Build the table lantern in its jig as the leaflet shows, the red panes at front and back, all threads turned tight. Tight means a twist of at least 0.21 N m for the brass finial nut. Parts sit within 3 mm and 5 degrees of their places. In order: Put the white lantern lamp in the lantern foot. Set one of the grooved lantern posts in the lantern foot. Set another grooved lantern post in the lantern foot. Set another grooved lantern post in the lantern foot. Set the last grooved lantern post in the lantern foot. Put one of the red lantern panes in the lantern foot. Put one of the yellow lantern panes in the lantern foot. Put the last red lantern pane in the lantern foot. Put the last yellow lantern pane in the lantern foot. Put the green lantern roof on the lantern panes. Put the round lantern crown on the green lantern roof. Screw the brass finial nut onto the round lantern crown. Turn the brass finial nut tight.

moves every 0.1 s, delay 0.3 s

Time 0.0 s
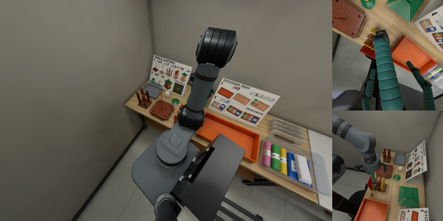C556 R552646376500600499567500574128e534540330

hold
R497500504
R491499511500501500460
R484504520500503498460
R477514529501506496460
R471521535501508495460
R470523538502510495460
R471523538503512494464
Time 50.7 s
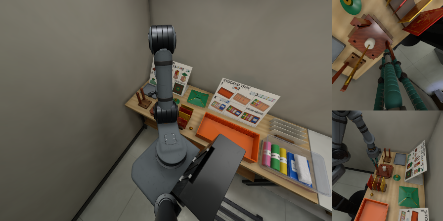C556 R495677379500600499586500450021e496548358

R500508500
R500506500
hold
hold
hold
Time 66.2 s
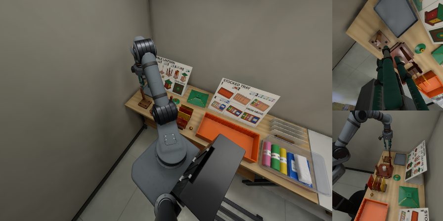C556 R452666425500600500549500587045e472570377

hold
R500501500
R500500500
hold
R501507501
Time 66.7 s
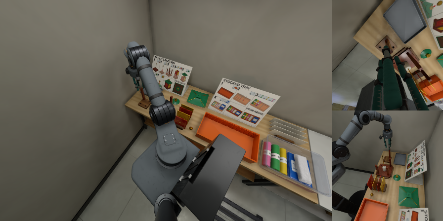C556 R444671427500600500549500587045e468574378

R501518500500501500500
R501524500
R500524500500501500468
R500517500
R500507500
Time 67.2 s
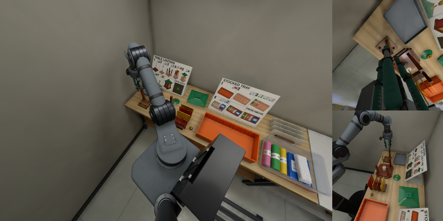C556 R444676427500600500550500587045e467577380

R500501500
hold
hold
hold
R500500500
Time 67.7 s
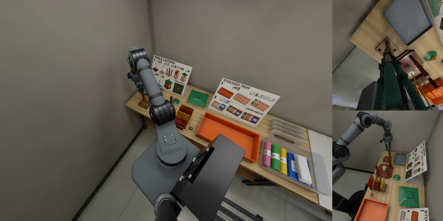C556 R444682427500600500550500587022e467579381

hold
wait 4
R500490500500502500500
R500481500500506500500
R501478498500516500500
R503481496500527500500
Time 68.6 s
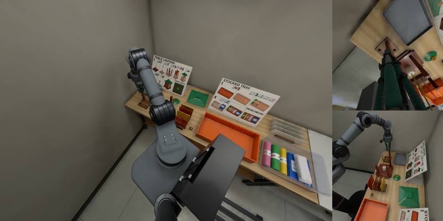C556 R445680427500600500551500586021e467578380

R506485491499535500500e507485492
R510487487499540500500
R513491483500542500500
R514495481500543500500
R513497480499543500500
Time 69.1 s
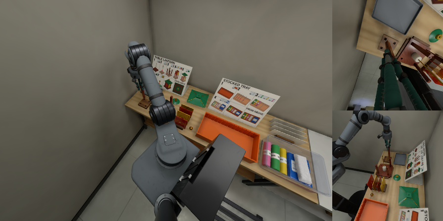C556 R447671424500600500587500549021e470570376

R514498480499543500500
R514498480499543500500
R514498480499543500500
R514498481499542499500
R514498481499542499500
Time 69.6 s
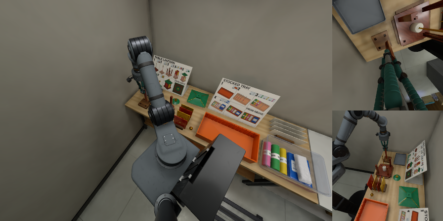C556 R454669413499600500596501471021e473560369

R513498481499543500500
R514498480500543500500
R514497480500543499500
R514498480499543499500
R514499480499542500500
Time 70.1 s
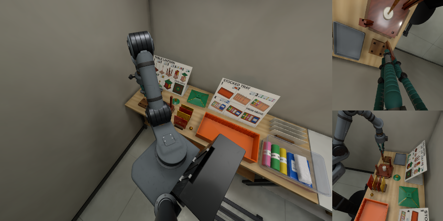C556 R462668402499600500545501411021e476553362

R513501482499540500500
R510505486499536499500
R507509490499530499500
R504511494500521499500
R501509498500513500500
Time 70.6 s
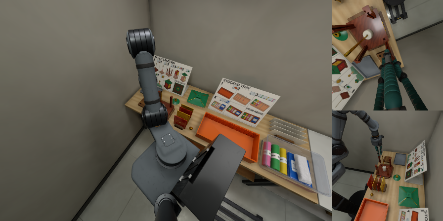C556 R469668393500600500471500404021e477549356

R500505499500506500500
hold
hold
hold
hold
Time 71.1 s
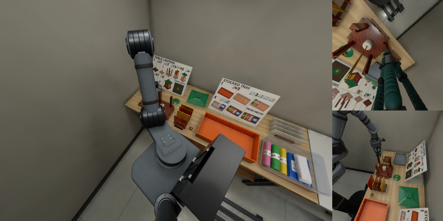C556 R470672391500600500450500413021e476551357

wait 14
R504502506
R507505511500501500500
R507506511
R505506507501501500500
R502506503501501500500
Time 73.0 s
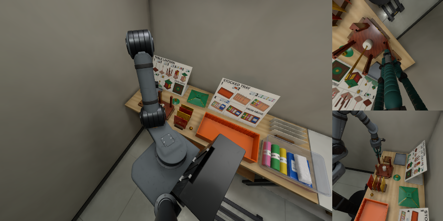C556 R471672393500600500450500413021e477552359

R500506500
R500505500
R500505500
R500506500
R500507499
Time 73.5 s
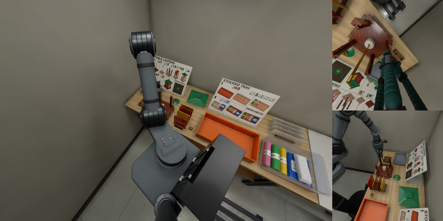C556 R472676395500600500449500414021e478554362

R500509500
R500509500
R500506500
hold
hold
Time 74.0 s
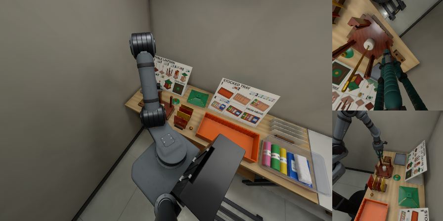C556 R472680395500600500449500414021e477556364

hold
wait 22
R500502500500500500521
hold
hold
hold
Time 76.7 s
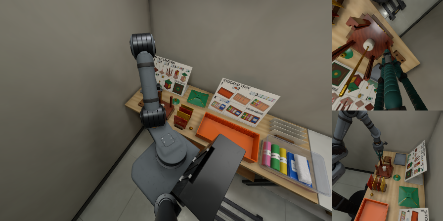C556 R472680395500600500449500414021e477556365

hold
hold
R500494500
R500483500
R503474496500493500483
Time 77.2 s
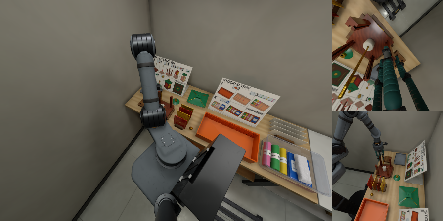C556 R472681395500600500449500414042e477556365

R508470489500482500500e513480478
R518477479500471500500e519480477
R530489470499462499500e524484478
R538498466499458499500e528488482
R543500469499457500500
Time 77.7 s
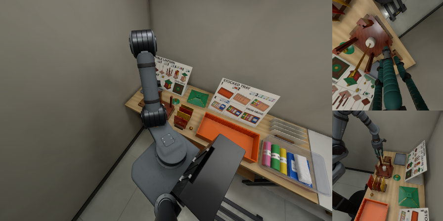C556 R475669392500600501465501406035e483548355

R538500476499464500500
R525501485499477500500
R514501492499486499500e502499497
R511500494499489499500e493500496
R511500493499489499500e494500495
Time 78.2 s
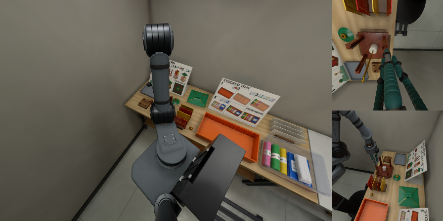C556 R494668377500600501535501406025e496543347

R512500493500489499500e497501495
R513500493500489499500e499500495
R512500493500489499500e500500495
R520500489499482499500e503501494
R532500482499471499500e508501490
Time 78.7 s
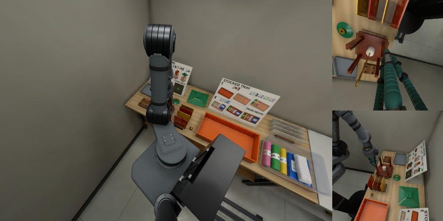C556 R500668373500600501554501416025e495543344

R542499476500463499500e514500488
R546499473500459499500e518500488
R543502475499460499500e519502492
R535508479499465499500e519505497
R524513485499474498500e517509503
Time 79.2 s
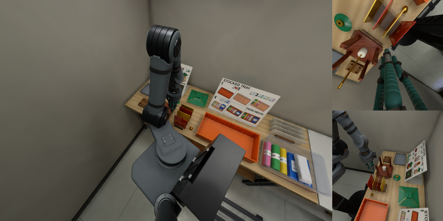C556 R516668364499600501588501452025e501543338

R513516492499484498500e512511506
R505514497499491499500e507511506
R501507499e504505504
R500502500e499501501
Re497500499
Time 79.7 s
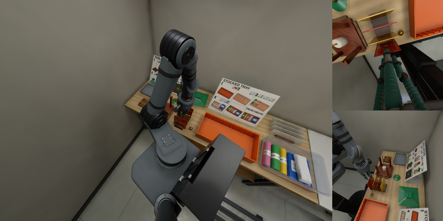C556 R529673356499600501600501499025e510547339

hold
R498502499500500499500
R496508498501500499500
R494513497502501499500e500508501
R496517497
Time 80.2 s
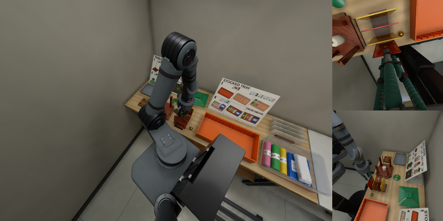C556 R529674356500600500600500501025e510547339

R498517498501500499500
R500515500
R500511500500500500475
R500505500
R500502500
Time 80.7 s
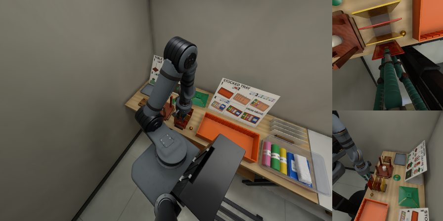C556 R527682355501600503600499501025e513553342

hold
hold
hold
hold
hold
